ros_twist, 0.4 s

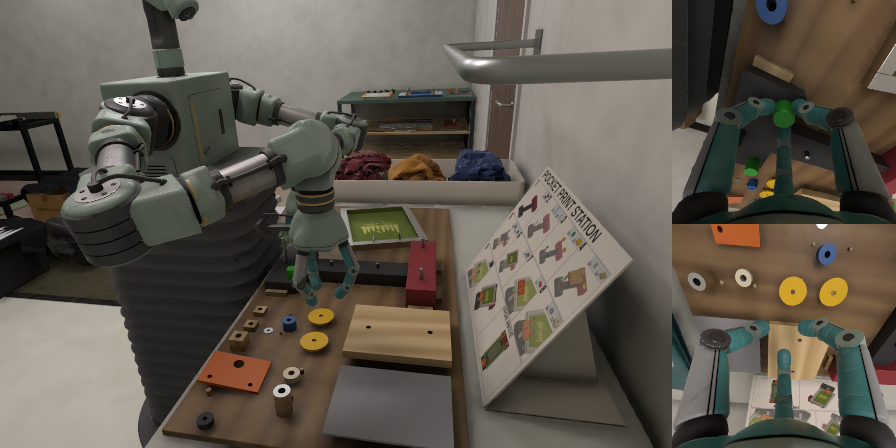R 452 -355 142, 0 0 -100, 41 91 0, 38, tips 0 -27 147, 24 13 146, -23 13 147. L 326 -23 62, 0 0 -100, 56 83 0, 22, tips 0 18 148, 17 -10 148, -17 -10 147. Base. Camera 623 -947 521, -21 90 -39, 98 21 -6

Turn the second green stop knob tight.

right_twist: {linear: {x: 0.000, y: 0.000, z: 0.000}, angular: {x: 0.00, y: 0.00, z: 0.00}}
right_gripper: {position: 0.038}
right_thumb: {thumb_x: 0.000, thumb_y: 0.000, thumb_z: 0.000}
right_index: {index_x: 0.000, index_y: 0.000, index_z: 0.000}
right_middle: {middle_x: 0.000, middle_y: 0.000, middle_z: 0.000}
left_twist: {linear: {x: 0.001, y: 0.000, z: -0.001}, angular: {x: 0.00, y: -0.01, z: -2.08}}
left_gripper: {position: 0.004}
left_thumb: {thumb_x: 0.000, thumb_y: -0.036, thumb_z: -0.017}
left_index: {index_x: -0.044, index_y: 0.027, index_z: -0.025}
left_middle: {middle_x: 0.035, middle_y: 0.021, middle_z: -0.022}
cmd_vel: {linear: {x: 0.000, y: 0.000}, angular: {z: 0.000}}
